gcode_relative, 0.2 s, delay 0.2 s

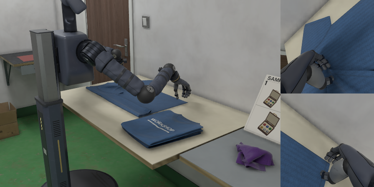R 625 -268 843, 2 0 -100, 100 0 2, 34, tips 15 23 124, 21 71 125, 4 71 125, -12 72 121, -28 74 109. L 498 217 831, -37 0 -93, -93 0 37, 26, tips 15 -26 124, 21 -67 125, 4 -67 125, -13 -68 122, -27 -70 109. Base. Camera -634 -1620 1489, 55 77 -32, 81 -58 -2

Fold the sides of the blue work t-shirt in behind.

T1 G91 G1 X0.0 Y0.0 Z0.0 A0.0 B0.0 C0.0 S34.1
T2 G91 G1 X3.9 Y0.1 Z12.5 A0.1 B-2.6 C0.0 S26.4
